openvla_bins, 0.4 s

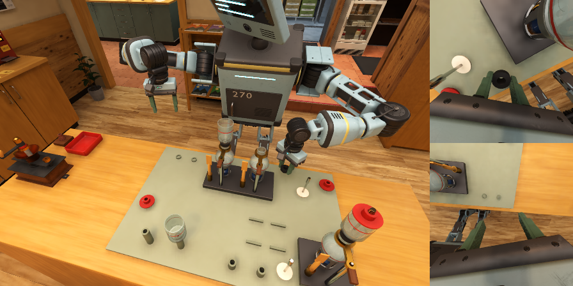R -197 -137 829, 2 74 67, -100 6 -4, 72. L 298 107 879, 1 73 68, -52 -58 63, 36. Base. Camera 750, -1 -73 -68

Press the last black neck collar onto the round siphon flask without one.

128 128 128 128 128 128 167 119 79 81 128 111 113 60 128 128 128
